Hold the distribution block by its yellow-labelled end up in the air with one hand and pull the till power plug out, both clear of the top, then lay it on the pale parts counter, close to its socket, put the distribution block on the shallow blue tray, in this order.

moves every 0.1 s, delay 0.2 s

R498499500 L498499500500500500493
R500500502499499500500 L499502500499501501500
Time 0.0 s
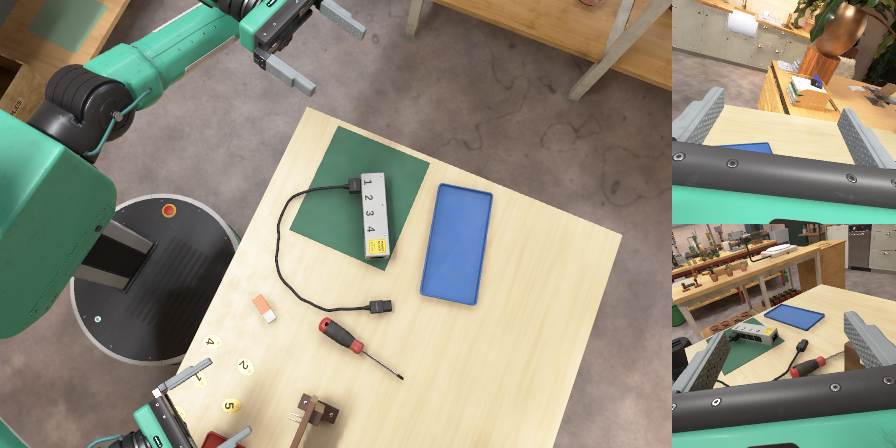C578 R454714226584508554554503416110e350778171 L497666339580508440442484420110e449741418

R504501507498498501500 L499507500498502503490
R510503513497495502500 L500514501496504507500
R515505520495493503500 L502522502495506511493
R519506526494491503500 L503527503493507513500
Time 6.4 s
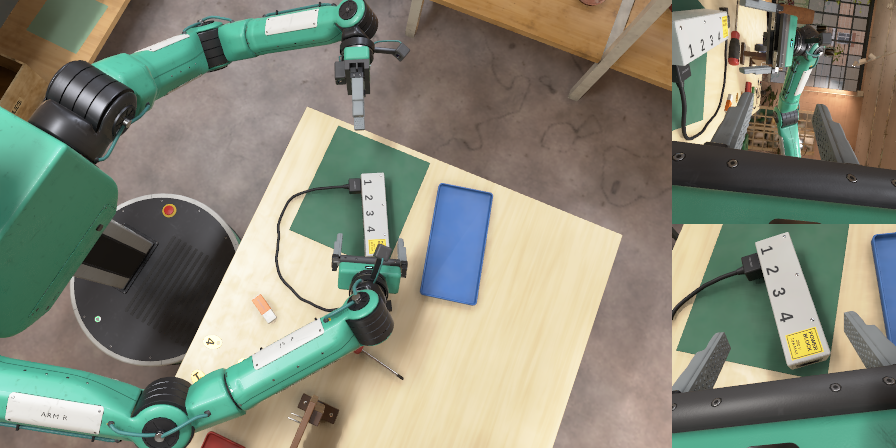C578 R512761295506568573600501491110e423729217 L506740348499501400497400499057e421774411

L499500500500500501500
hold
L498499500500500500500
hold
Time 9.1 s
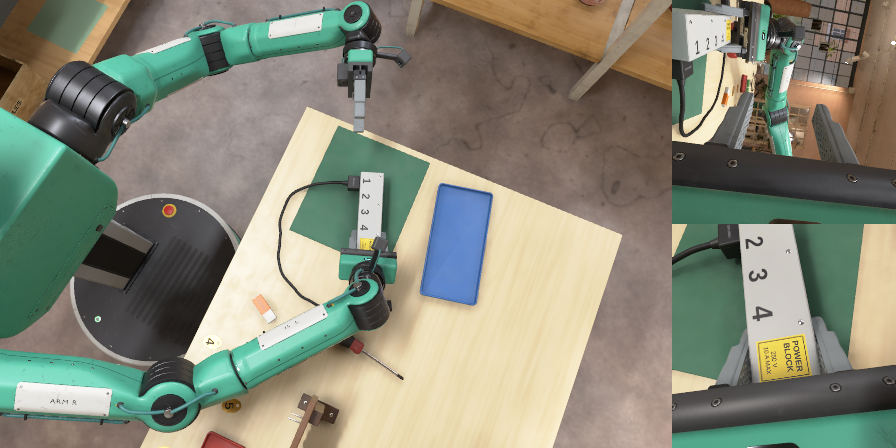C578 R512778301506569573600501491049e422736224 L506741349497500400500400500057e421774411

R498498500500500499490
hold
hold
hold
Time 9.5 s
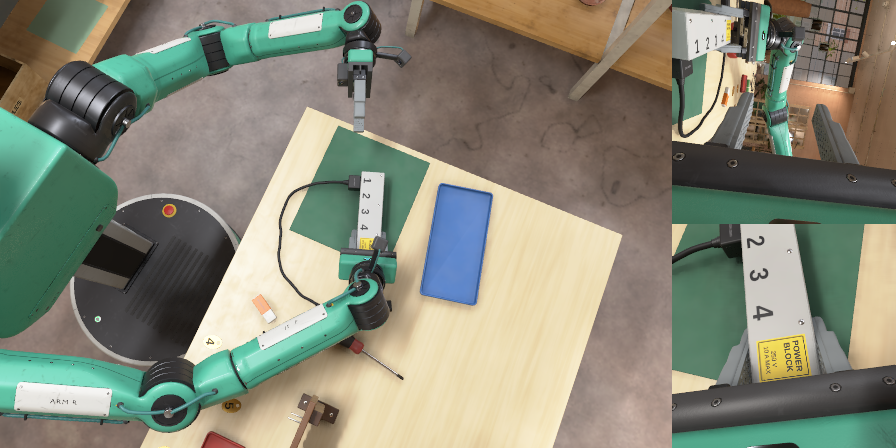C578 R511778301507569573600500491050e422736224 L506741349497500400500400500057e421774411

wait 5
R498489500
R498479500 L498499498
R497466499501501500500 L498498495
R495456497502503500500 L498498490
R493451493502506500500 L498498482
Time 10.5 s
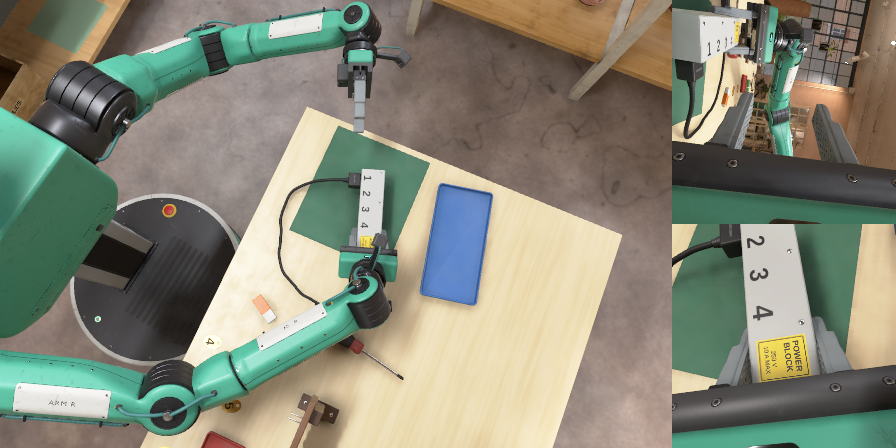C578 R511770301507569572600500490050e423732221 L506741348497500400500400500057e421774410

R490452490501510500500 L497499476
R488457487501513500500 L497499474e505502495
R486465487501514500500 L498498475e506501496
R488475489501511500500 L498499481
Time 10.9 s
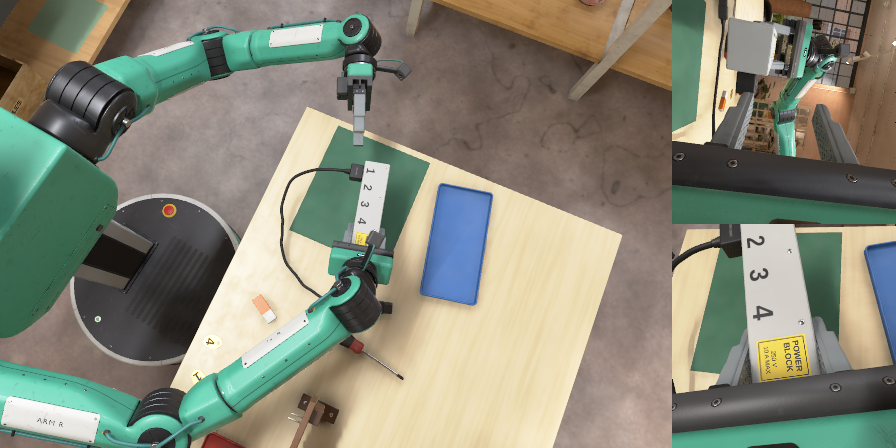C578 R508751297518569570597500476050e421725207 L506741338497500400499400500057e422776408

R491483493501507501500 L498499487
R495491496501504501500 L499499494
hold
hold
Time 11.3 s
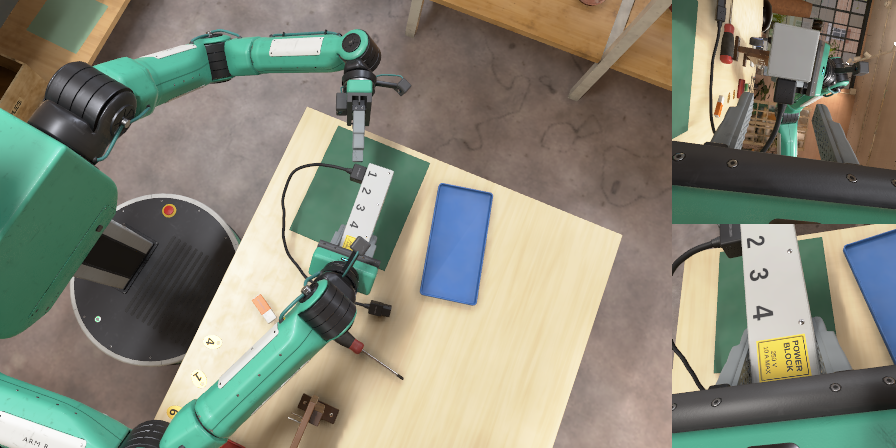C578 R505743294526569568593501463050e419722199 L505741332497500400500400500057e423777407

R499498500
R499498500501500499500
hold
hold
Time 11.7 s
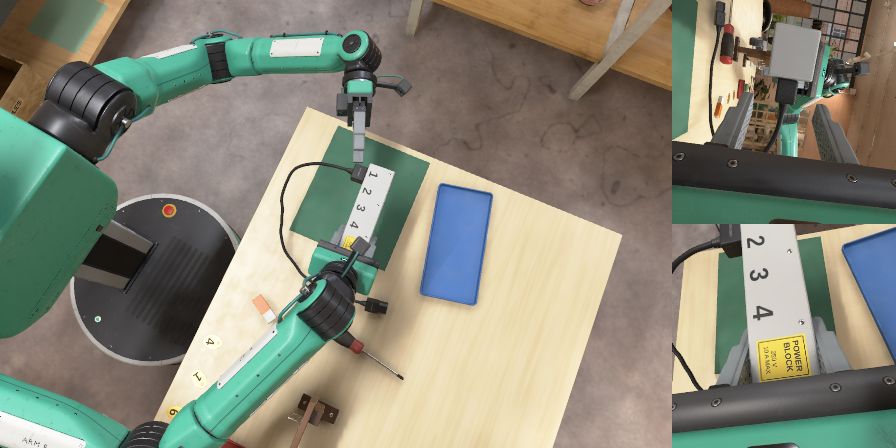C578 R505744294526569568593501463050e419722199 L506741332497500400500400500057e423777407

L496498492
L495497485500499501500
R498497499 L495497482
L496498481
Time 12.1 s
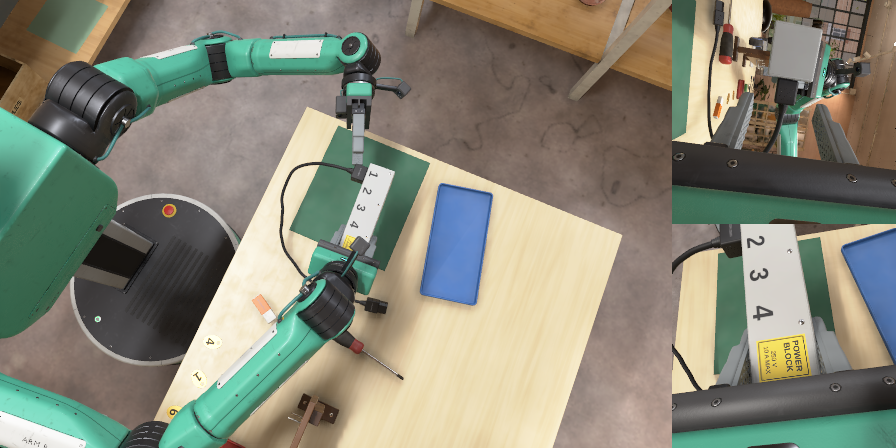C578 R505744294526569568593500463050e419722199 L505741329498500400500400500057e423777406

L497498482e505501496
L498498486e504500498
R498498500 L498499492e503500498
Le502500499
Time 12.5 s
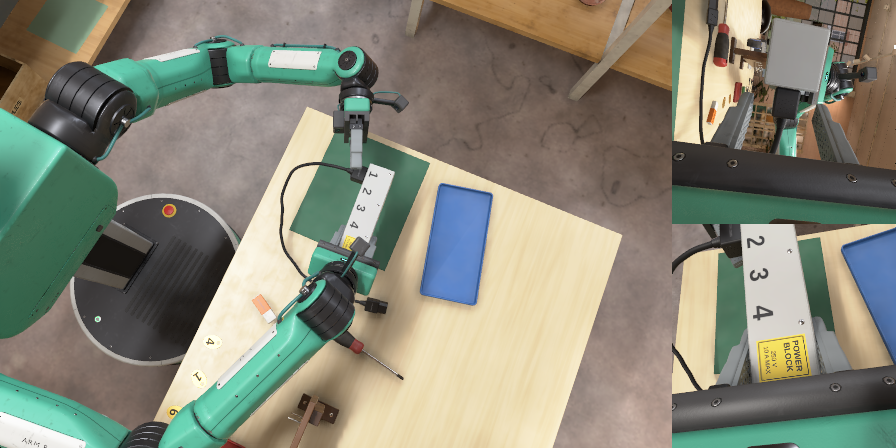C578 R505743294526569568593500463050e419722199 L504741322498500400501400500057e425778404

hold
L498499500500500500460
L498498500500500500460
L498498500500500500460
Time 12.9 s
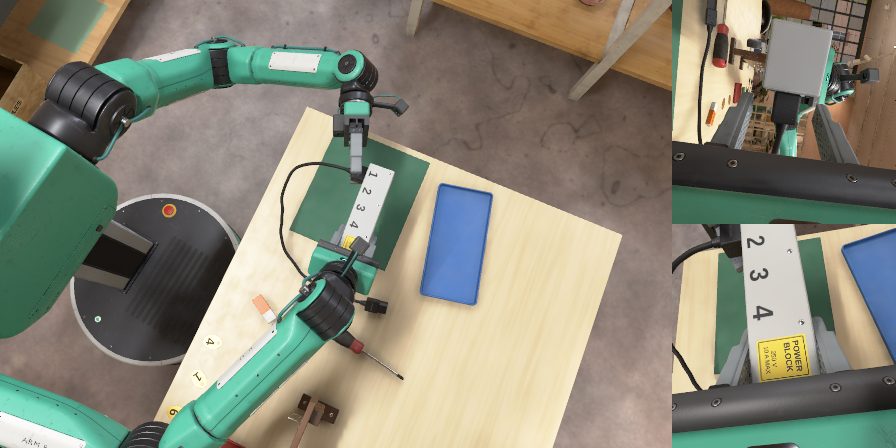C578 R505744294526569568593500463050e419722199 L504741321498500400501400500051e425778404

L498499500500500500470
hold
hold
hold
hold
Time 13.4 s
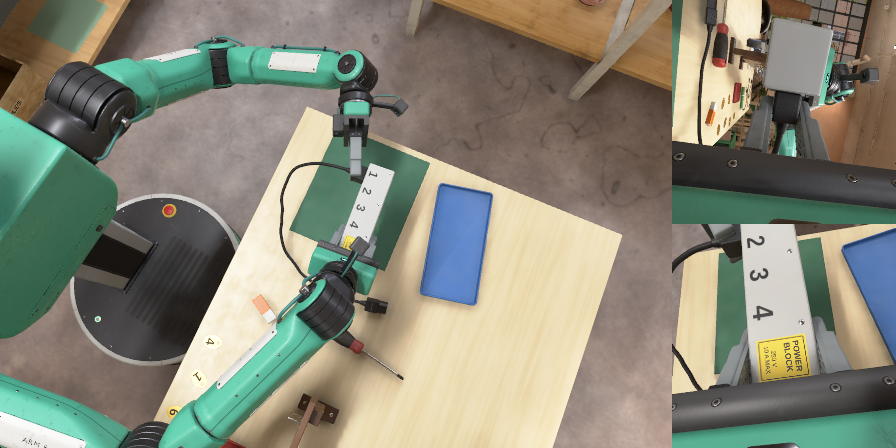C578 R505744294526569568593500463050e419722199 L504741321498500400501400500021e425778404

R499498499501501499500
R501498498501502499500 L497498500
R503497497501504500500 L496498500
R505497496501506500500 L495499501
R507498496500508499500 L495499501
R508498495501509499500 L494499501
hold
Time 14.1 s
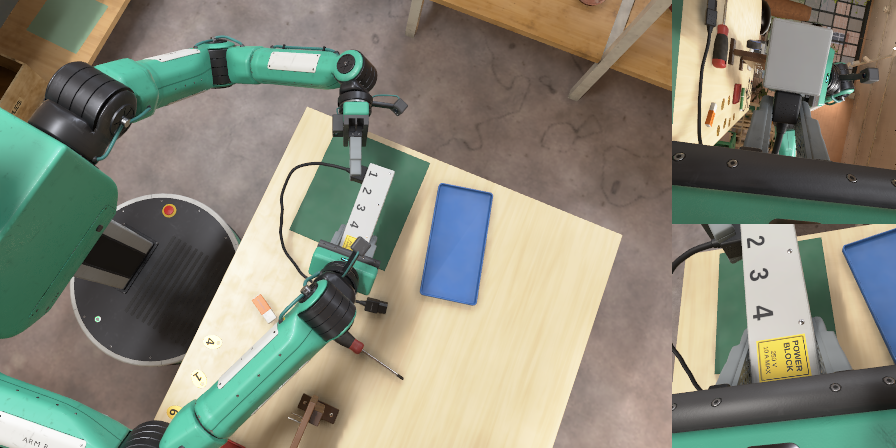C578 R505744294525569568593501464050e420722200 L504741321499500400501400500021e424778404

hold
hold
L493499502499506499500
L493499502499508498500
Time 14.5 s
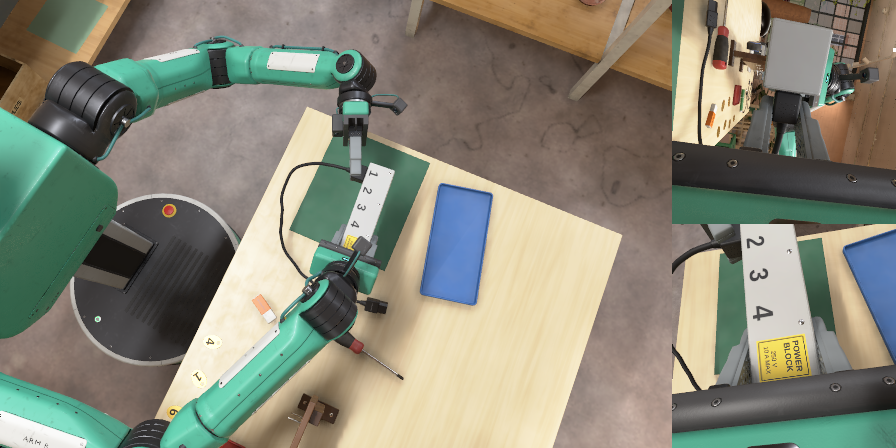C578 R505744294525569568593501464050e420722200 L504741321500500400501400500021e424778404

L494498500500499501500
L492497498501492504500
L492498500500500501500
L493500503499510497500e512496498
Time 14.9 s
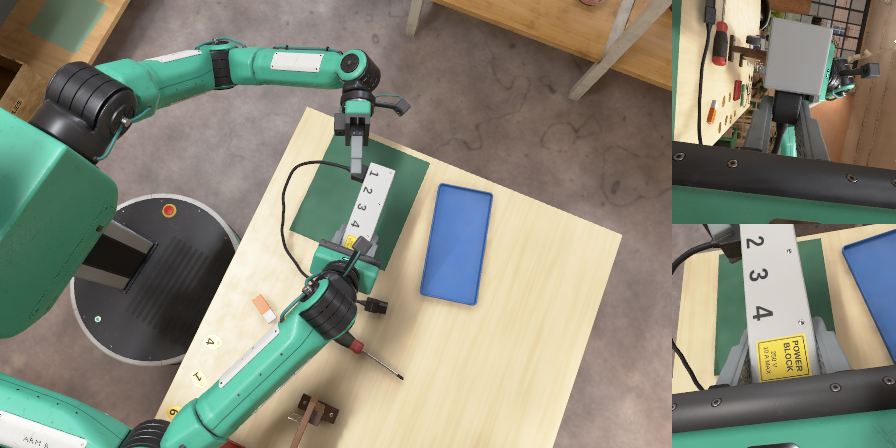C578 R506744294525569568593501464050e420722200 L504741321501499400501400501021e422779404

R508499494500510499500 L495500501500503499500
L494498499501494503500
L491497501500500500500
L492499503499510497500
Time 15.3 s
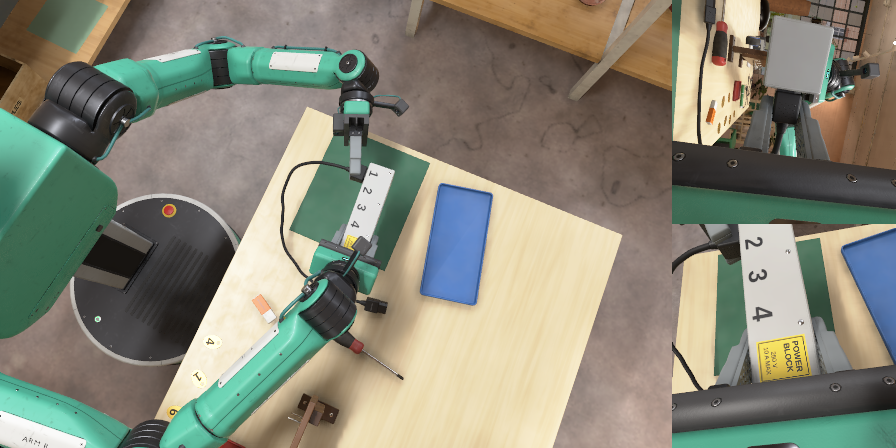C578 R506744294526569568593501464050e420722200 L504741322501500400501400501021e422779405

L495500501500504500500
L495498499501494503500e489499507
L492498501500500500500
L492499504499509497500
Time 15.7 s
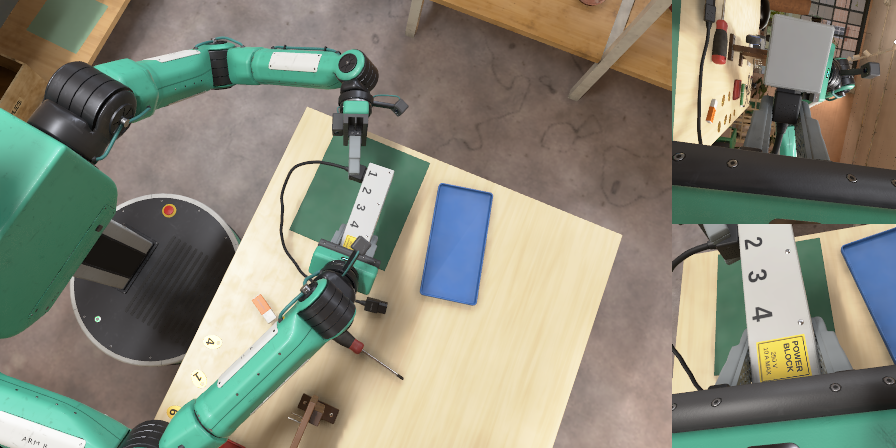C578 R506744294526569568593501463051e420722200 L503741322500500400501400500021e422778405

L494499501500503500500
L494498498501494503500
R500496498501504499490 L495498500500499500500
R498496500501502499490 L497499503499509496500
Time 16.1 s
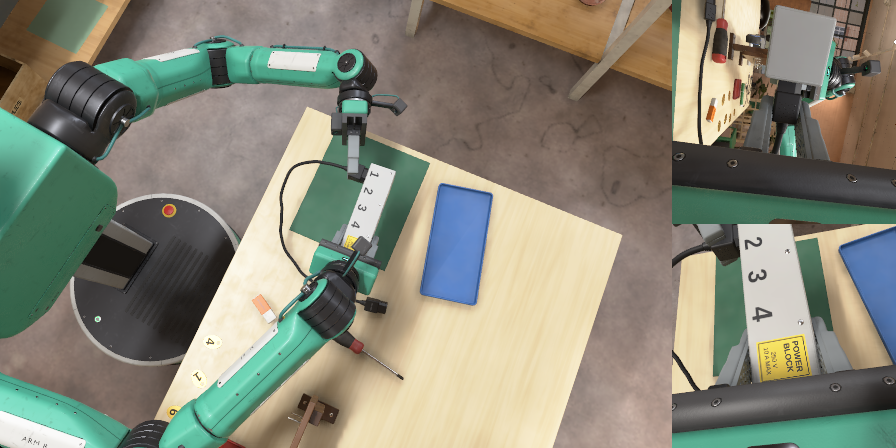C578 R508744293530569566591501458050e419721199 L502741322499499400502400500021e421778405

R499498499501502499490 L499499502499506498500
L499499499500497501500e497498504
R497497500500500500500 L497498498501495501500e494498505
R497497500500499500500
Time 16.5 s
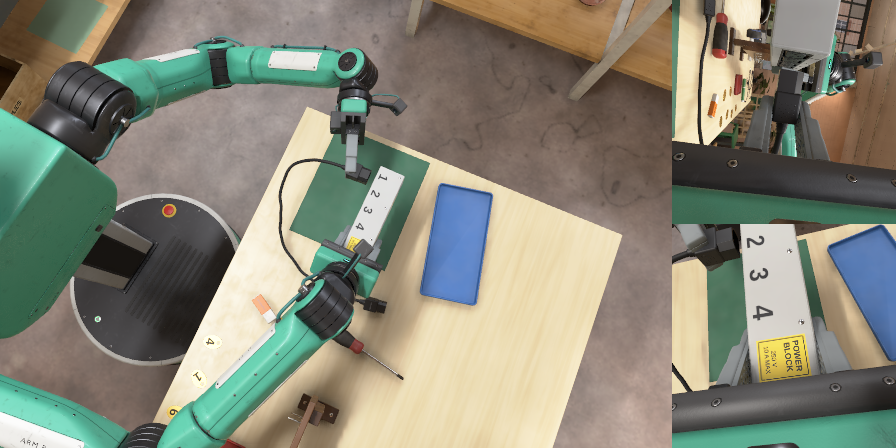C578 R508744293532568565590500456050e419721198 L502741323495499400500400501021e423778405

L498498500
hold
hold
hold
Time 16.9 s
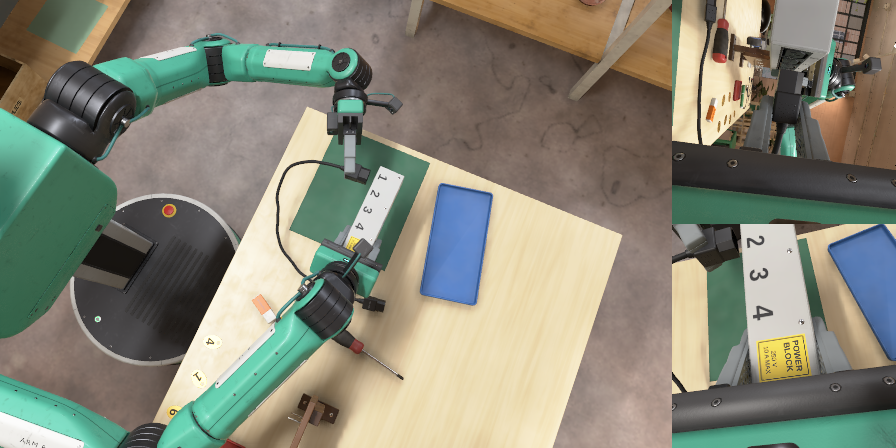C578 R508744293531569565590501456050e419721199 L501741322498500400500400500021e422778406

R494498492 L497499499503500499500
R489499483 L497499499506500498500
R481502472 L497499499510500496500
R473505466 L497500499514500495500
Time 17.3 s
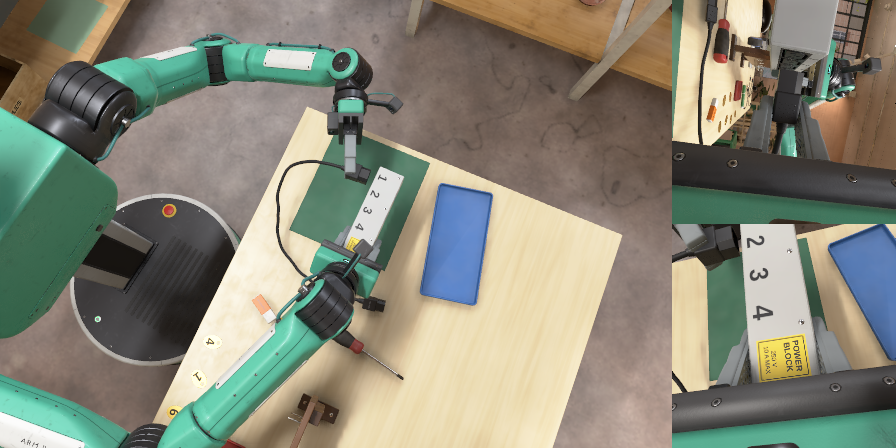C578 R506744291531569565590500456050e417721195 L501741322498503400499400497021e423776407

R463509467501501500500 L501504497517500494500
R456512472501502500500 L506507494517500493500e519472516
R454515480500502500500 L510510490517500493500
R457515487500501500500 L513512488518500493500
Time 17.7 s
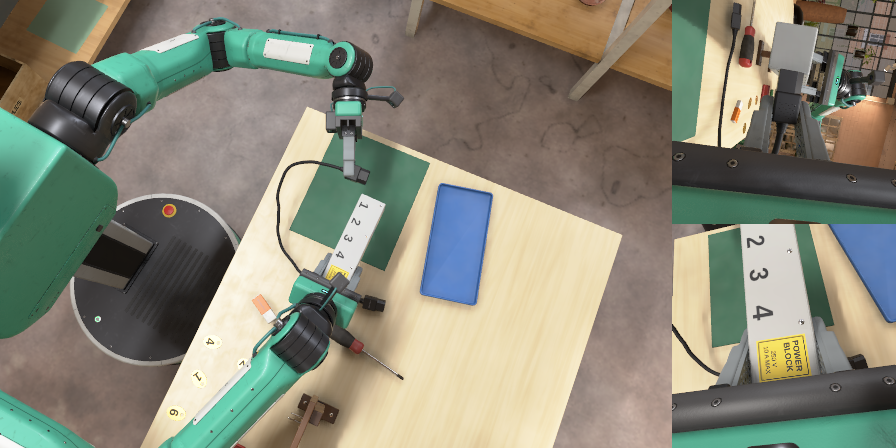C578 R493747277533569565589500455050e406726178 L502742321499524403491403476021e428766414

R466511492 L515513487518500493500
R476508494501501500500 L516513487517499493500
R487503497 L516513487517499493500
R495500499 L515512487518500493500
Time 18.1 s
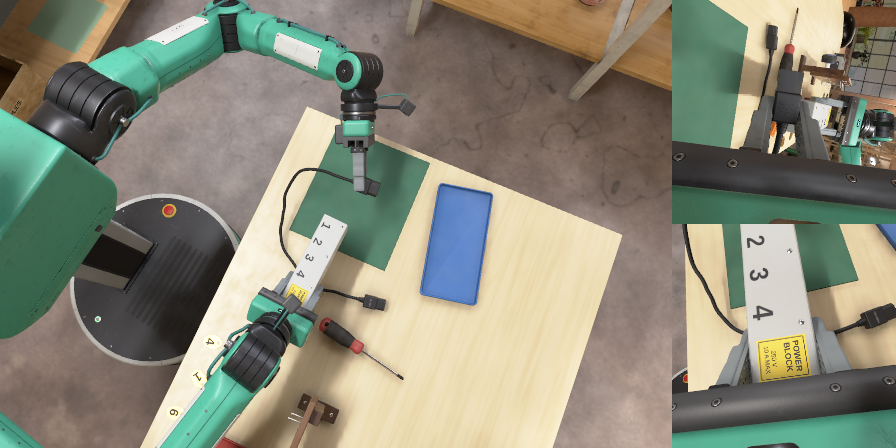C578 R477753272534569564588500453050e397730168 L508748316502549413481414452021e440754417

L516511488518499493500
L516511488517499493500
L515511488517500493500
L515511488517500493500
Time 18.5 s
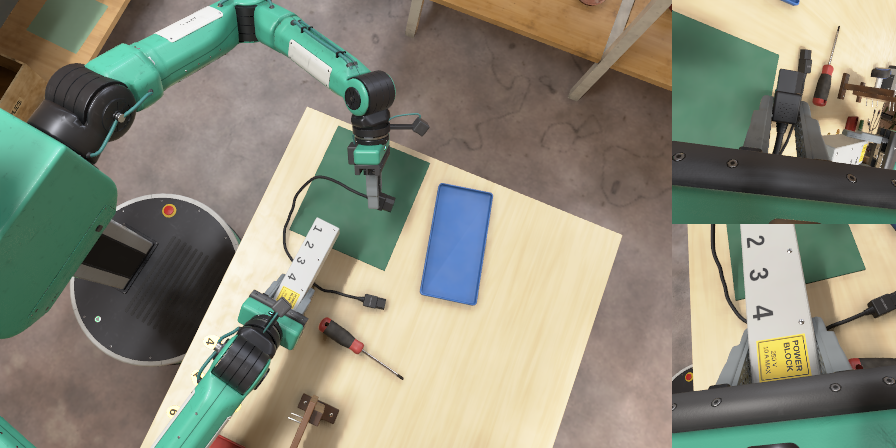C578 R476754272534569564588500453050e396730168 L516755311509569429474433431021e452745413

L515511488518499493500
L516511488518499493500
L516510488517500492500
L515510489517500493500
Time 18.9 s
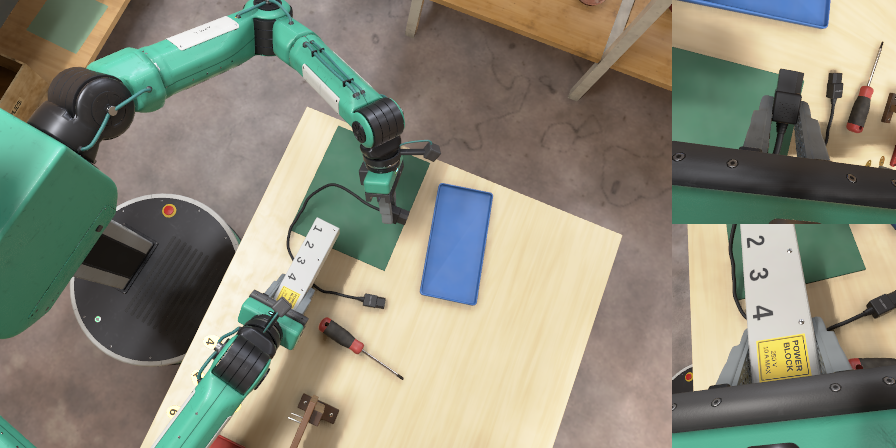C578 R476754272534569564588500453050e396730168 L523760305517585449468456416021e463745402

L514514490517499493500
L512518491516500493500
L508523494515500494500
L505526497513500495500
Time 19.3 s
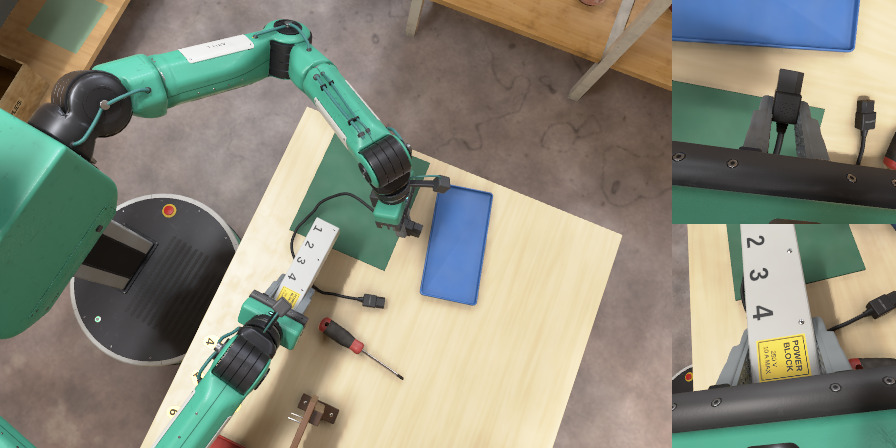C578 R476754272534569564588500453050e396730168 L530767301526592472464482408021e470746390

L502524498508500496500
L500518499503500498529
L499509500501500499500
L499502500
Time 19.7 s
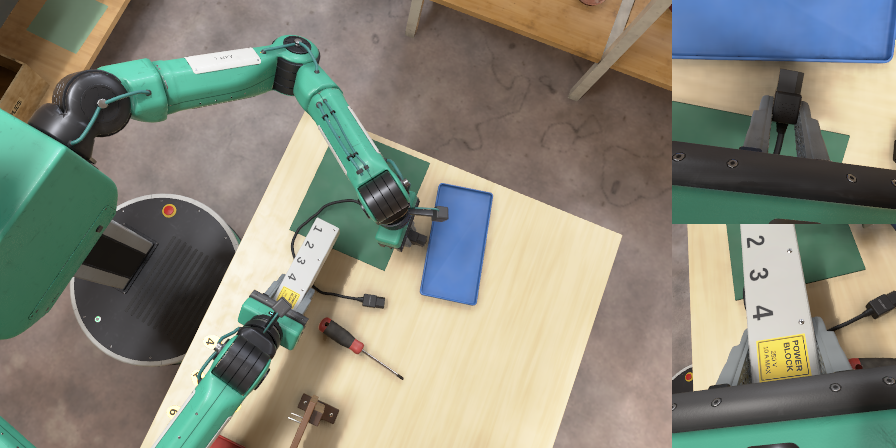C578 R476754272534569564588500453050e396730168 L533778299532594487463500407021e471748386

hold
hold
hold
hold
hold
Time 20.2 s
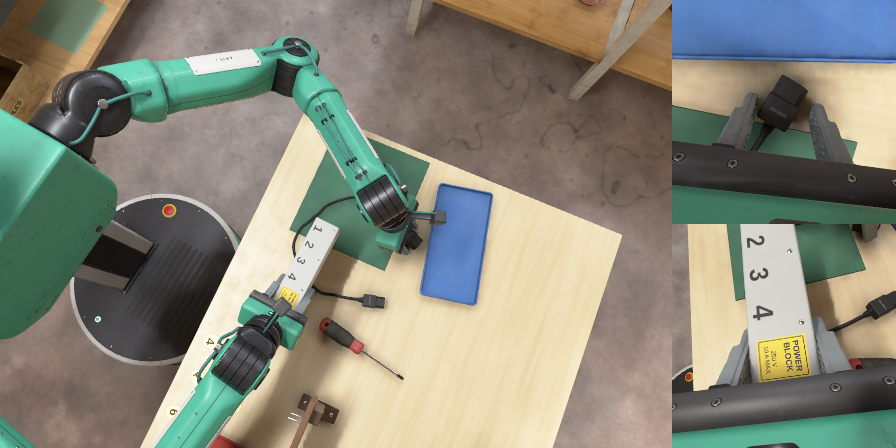C578 R476754272534569564588500453050e396730168 L533780299532594487463500407050e471749385

hold
R499499500
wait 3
L496492501
L492483501500499500500
L488473501500496500500
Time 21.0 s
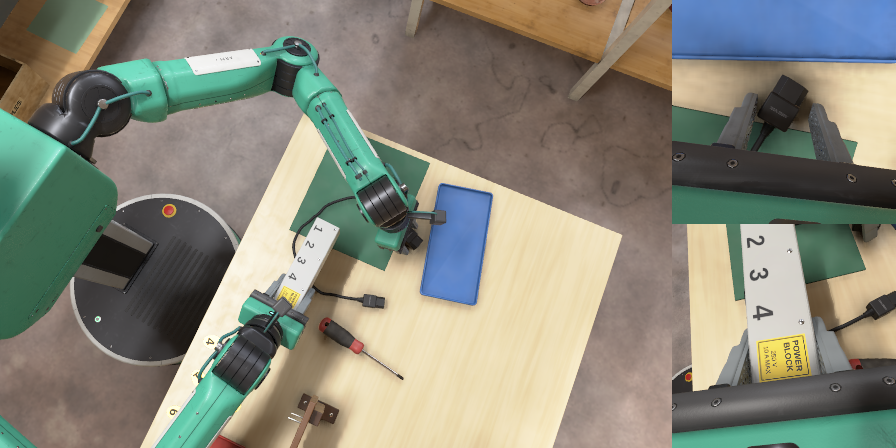C578 R476754272534569564588500453050e396730168 L533779299532594487463500407050e471748386

L483468500500492501505
L481467498500487502500e507498489
L480470496499484502506e508499485
L480472494499483502500e511490487
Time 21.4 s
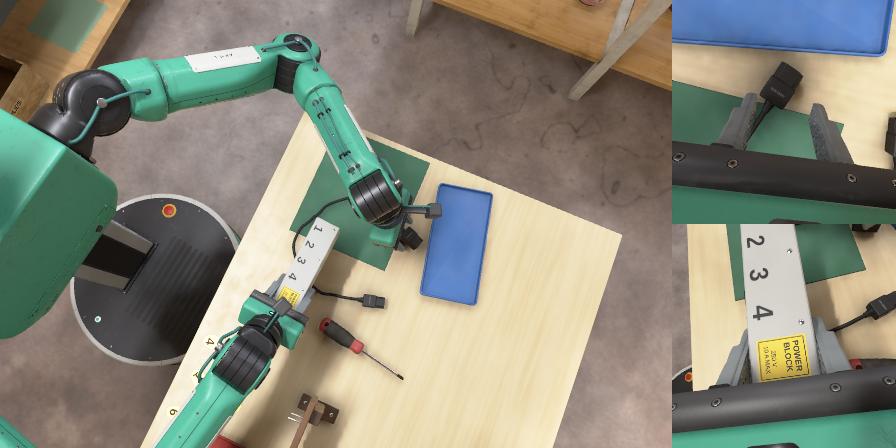C578 R476754272534569564588500453050e396730168 L527768300533594490472499404055e473746384

L479472494500483502505e514479489
L479471495500482502500e514474492
L479471495499482502505e513474493
L479473495499483502500e512475492
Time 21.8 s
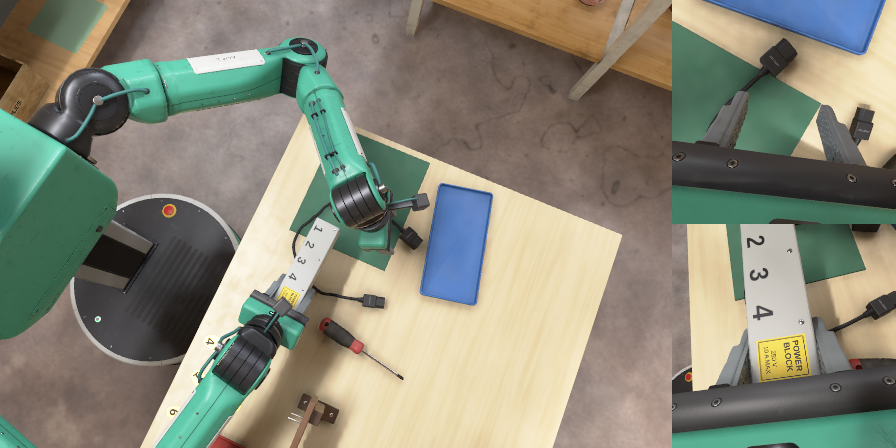C578 R476754272534569564588500453050e396730168 L519756298532595498498498400066e478738380

L480475495499483502505e512473489
L480478494499482502500e510476491
L479481494499482502506e509473492
L478485494499483502500e508469493
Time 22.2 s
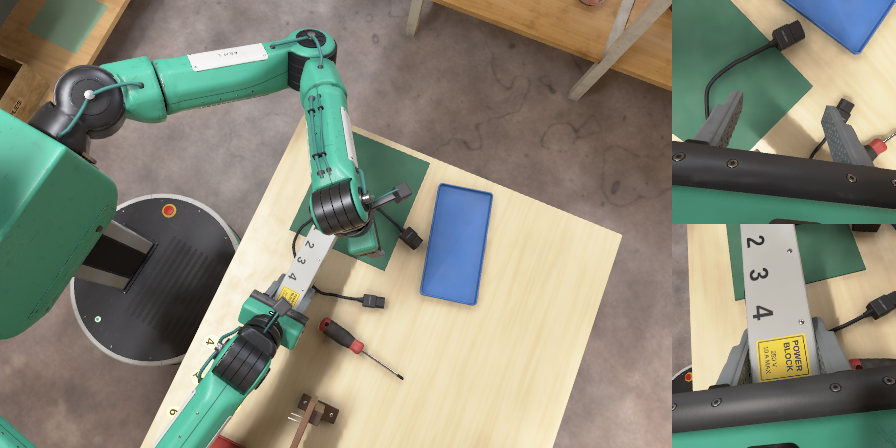C578 R476754272534569564588500453050e396730168 L511745296529596504524497403076e483727377

L479489495499483502503e506474495
L479494495499483503500e505479492
L479497495499483503500e504482492
L479498494499482502500e504484492
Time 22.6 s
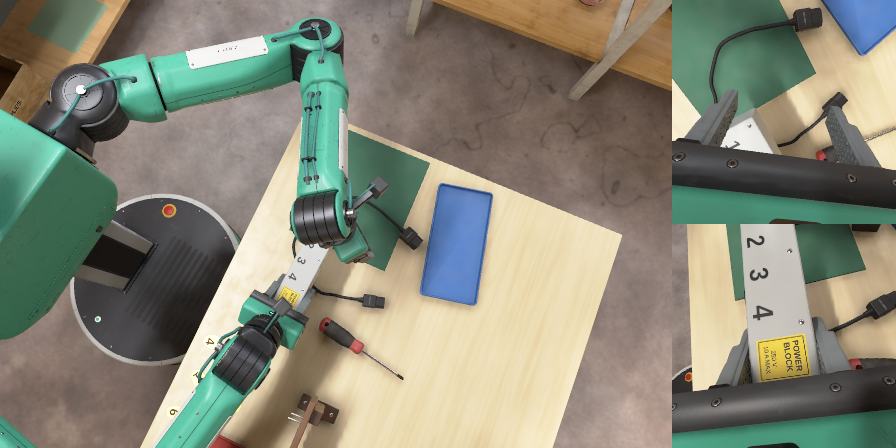C578 R476754272534569564588500453050e396730168 L502739293525596510549497413085e485715375

L478498494499482502500e504489490
L478499494499483502500e503490491
L479499494499483502500e503492489
L480499494499484502500e503488491
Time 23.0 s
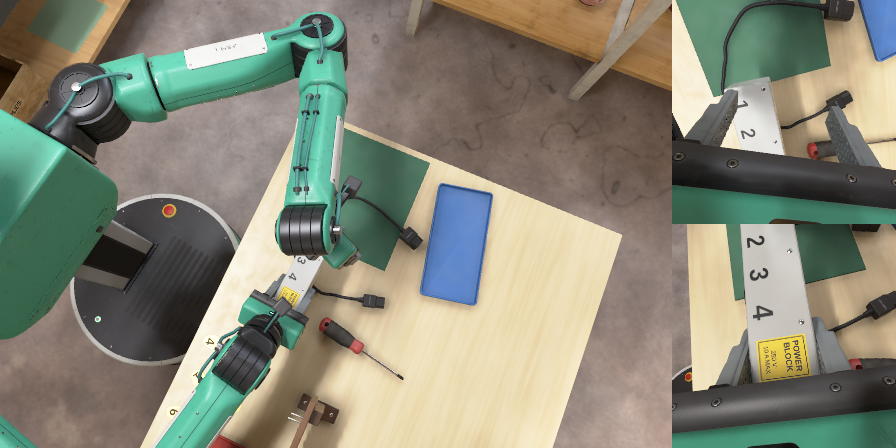C578 R476755272534569564588500453050e396730168 L493739291518597515571498430085e487709372

L482500495499485502500e502488493
Re499497500 L486497496499488501500e501488495
L489499497500493501500e501492496
L494500498500497501500
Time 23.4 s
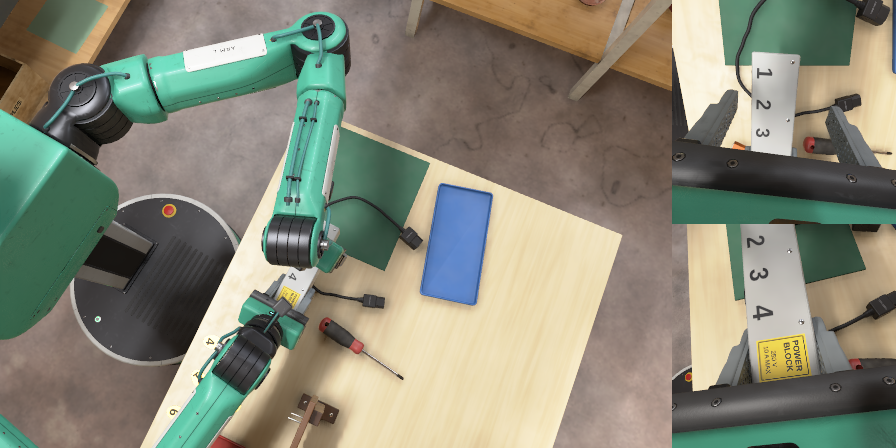C578 R476754272534569564588500453050e396730168 L486739289512598518586499448085e487704370

L498499499
hold
hold
Re499503500 L499507501e499497502
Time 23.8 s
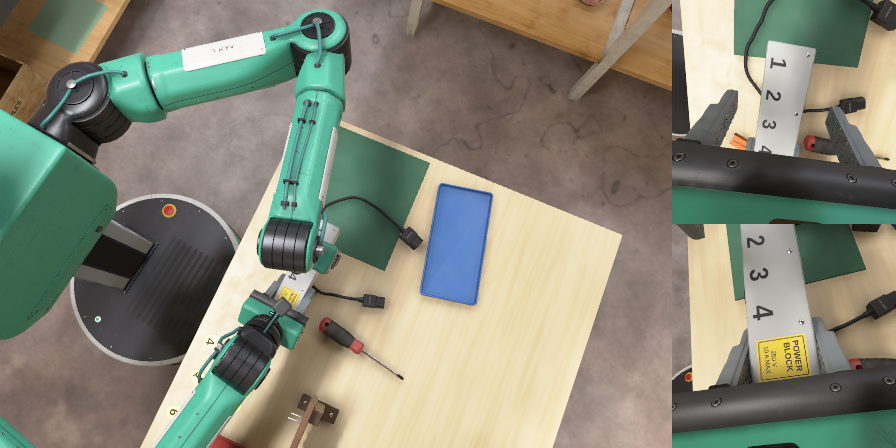C578 R476755272534569564588500453050e396730168 L484739288510598518588500452085e487703369

L500516503e498494506
L501524504500499500500e497491508
L501529505e498498508
Re500501502 L501525505e499506506
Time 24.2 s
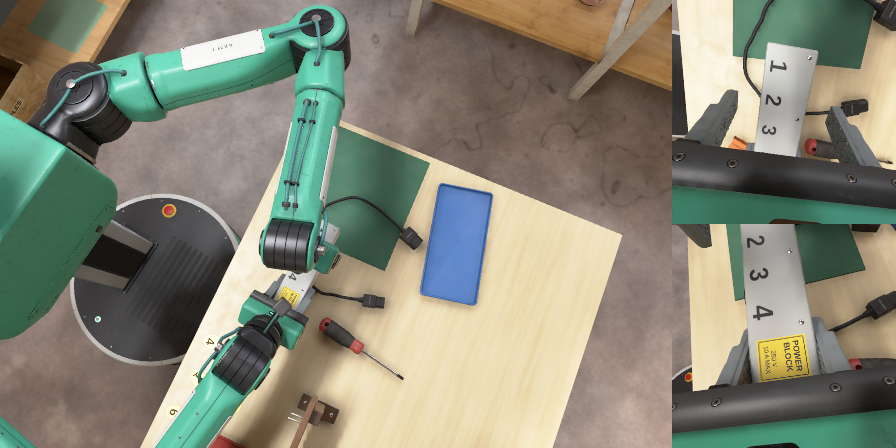C578 R476754272534569564588500453050e397730168 L484744289510598518588500452085e487700372

L500518504
L499510502
hold
hold
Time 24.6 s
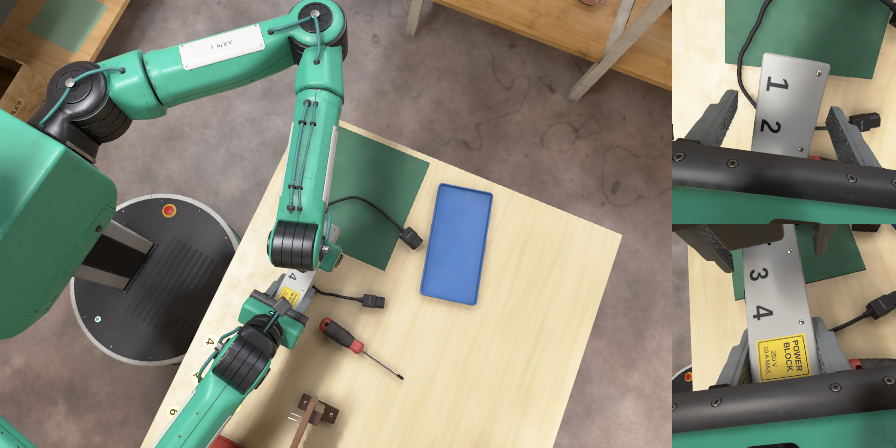C578 R476755272534569564588500453050e396730168 L485754291509598518588500453085e486703374

L499499499500500500460
L499499500500500500460
L499499500500500500460
L498498500500500499460
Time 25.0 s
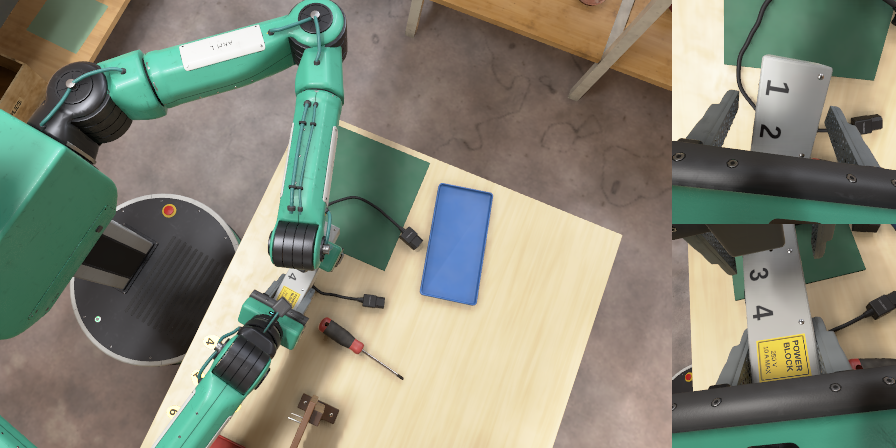C578 R476754272534569564588500453050e396730168 L485755291509598518588500453062e486703374

L498498499500500499490
L498499499500500500490
L498499500500500500490
hold
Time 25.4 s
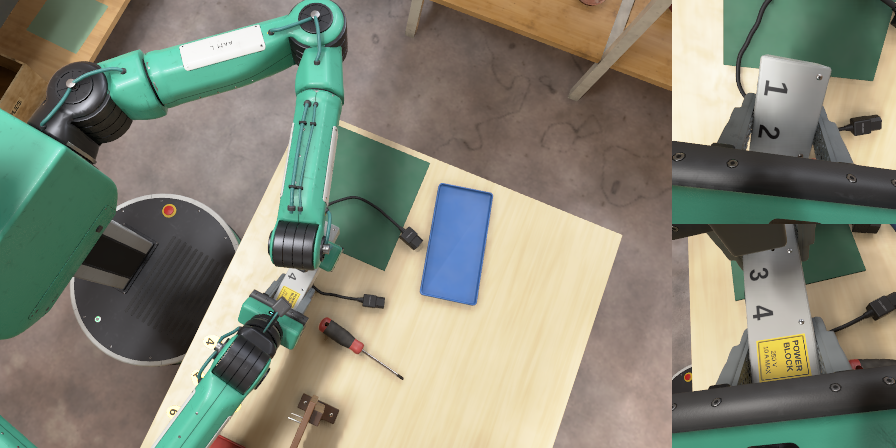C578 R476754272534569564588500453050e396731168 L485755291510598518588500453050e486703374

hold
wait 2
R499499499500500500530
hold
hold
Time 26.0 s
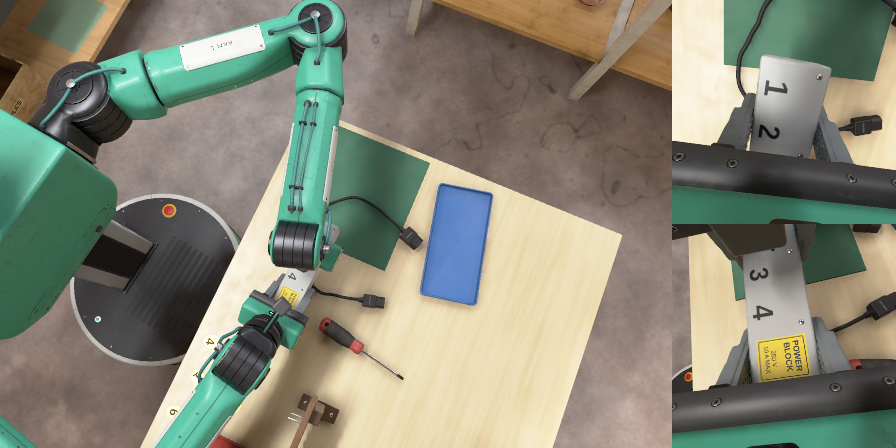C578 R476754272534569564588500453050e396730168 L485755291509598518588500453050e486703374

R498499500
hold
hold
R496499495 L503498505
